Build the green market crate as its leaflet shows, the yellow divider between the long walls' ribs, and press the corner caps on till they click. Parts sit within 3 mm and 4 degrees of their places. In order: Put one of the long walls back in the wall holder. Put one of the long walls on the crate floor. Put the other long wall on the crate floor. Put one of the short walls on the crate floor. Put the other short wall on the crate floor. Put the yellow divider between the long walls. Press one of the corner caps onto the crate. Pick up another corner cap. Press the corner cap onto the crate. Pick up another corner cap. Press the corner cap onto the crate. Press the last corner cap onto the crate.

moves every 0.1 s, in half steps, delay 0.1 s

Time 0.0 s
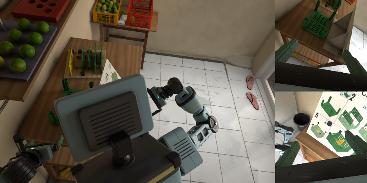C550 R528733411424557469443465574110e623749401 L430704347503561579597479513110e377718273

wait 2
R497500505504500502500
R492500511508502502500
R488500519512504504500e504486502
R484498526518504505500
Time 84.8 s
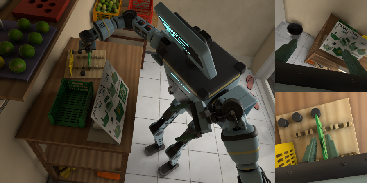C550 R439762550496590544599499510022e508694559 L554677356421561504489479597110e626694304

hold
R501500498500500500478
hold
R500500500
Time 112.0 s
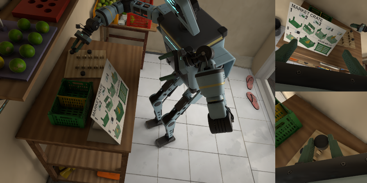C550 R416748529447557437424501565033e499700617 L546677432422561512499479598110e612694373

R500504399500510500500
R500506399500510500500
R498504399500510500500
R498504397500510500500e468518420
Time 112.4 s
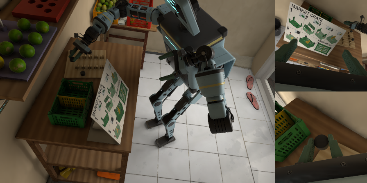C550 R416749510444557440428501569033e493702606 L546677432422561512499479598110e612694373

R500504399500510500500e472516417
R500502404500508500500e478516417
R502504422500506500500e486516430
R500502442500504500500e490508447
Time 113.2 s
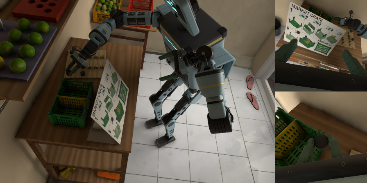C550 R417750483439557446434501575033e486707581 L546677432422561512499479598110e612694373

hold
R500500500
hold
R499500502
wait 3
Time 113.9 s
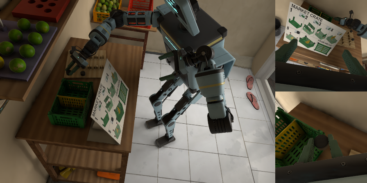C550 R417750484439557445434501575033e486707581 L546677432422561513499479598110e612694373

R479500483
R460502465
R459508461
R466516470499500502500
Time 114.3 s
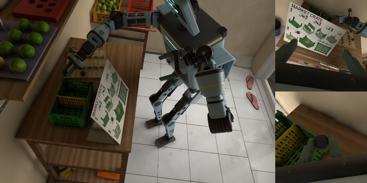C550 R411751479439557445434501575033e485707575 L546677432422561512499479598110e612694373

R480516484
R495514496
R500512500
R500512500
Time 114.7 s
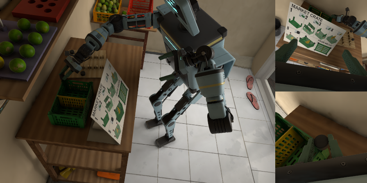C550 R408754476439557445434501575033e485709568 L546677432422561512499479598110e612694373

R500508500
hold
hold
hold
R500506500
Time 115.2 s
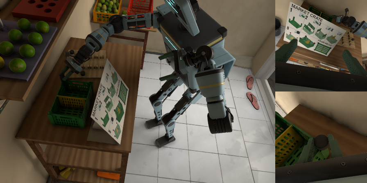C550 R408755476439557445434501575033e486710568 L546677432422561512499479598110e612694373

R500512500
R498514499
R496514499
R496516499
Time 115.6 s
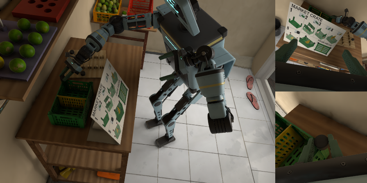C550 R408756476438556445434501575033e486711568 L546677432422561512499479598110e612694373

hold
R500510500
R500502500
R500496500
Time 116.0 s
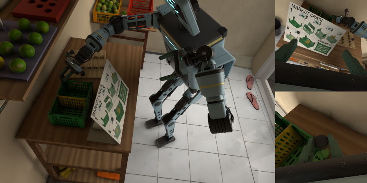C550 R408757476439556445434501575033e486711568 L546677432422561512499479598110e612694373

R500490500
hold
hold
hold
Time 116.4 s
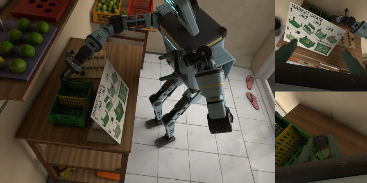C550 R408756476439557445434501575033e486710568 L545677432422561512499479598110e612694373

hold
R499500502
R500502500498500499513
R502502501
hold
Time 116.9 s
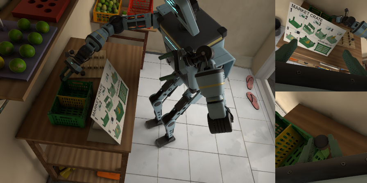C550 R408756476439557445434501575033e486710568 L545677432422561513499479598110e612694373

hold
hold
hold
hold
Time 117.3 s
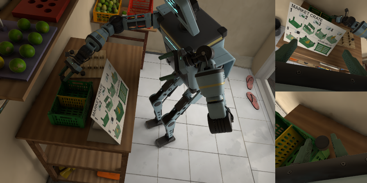C550 R408756476439557445434502575046e486710568 L546677432422561512499479598110e612694373

hold
hold
hold
R505474504e496480509
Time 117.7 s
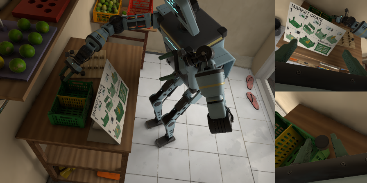C550 R408756476439557445434502575046e486710568 L546677432422561512499479598110e612694373

R512448513500500500497
R526442538500496500500
R544462564501490498500
R552482582500488500500
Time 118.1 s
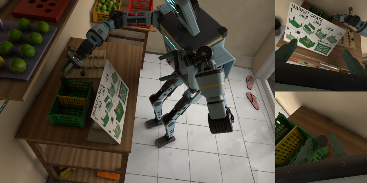C550 R414746484441557443432501573043e486705580 L546677432422561513499479598110e612694373

R558502590500486500500
R559514593501484498500e533490611
R559516593501484498500e539484605
R558518597500484500500e547484601
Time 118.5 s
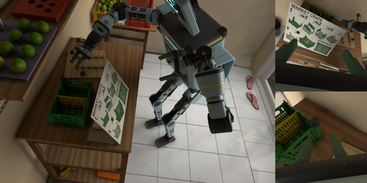C550 R424747501446557438425501567043e490704599 L546677432422561513499479598110e612694373

R552518599500484500500
R545522601501484498500
R537524600501484498500
R527524593500486500500
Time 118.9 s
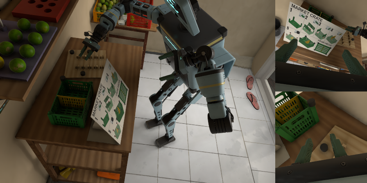C550 R434750522453558433418501558043e501700619 L546677432422561513499479598110e612694373

R519524586500486500500
R514528582501488498500
R507528584501488498500
R504528585500486500500e538516529
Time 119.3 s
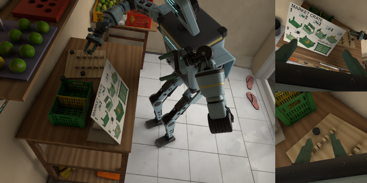C550 R438756541460558429413501550043e511699631 L546677432422561513499479598110e612694373

R501530592500486500500e535514526
R498538602502484501500
R493536602500484500500
R492534600500484500500
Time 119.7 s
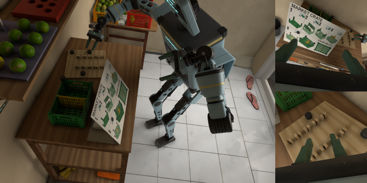C550 R438763561468558425409501541043e518701636 L546677432422561513499479598110e612694373

R494530583500486500500
R496522561500490500500
R498514533
hold
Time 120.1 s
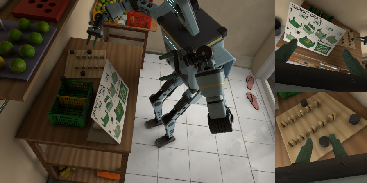C550 R436768578474558423406501533043e518703636 L546677432422561512499479598110e612694373

hold
hold
R496514488502500501500
R490528475
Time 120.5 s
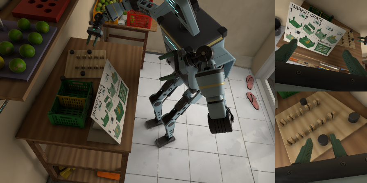C550 R436769578474558423405501533043e518704636 L546677432422561512499479598110e612694373

R490540470
R491544473500498500500
R494540483
R498530495
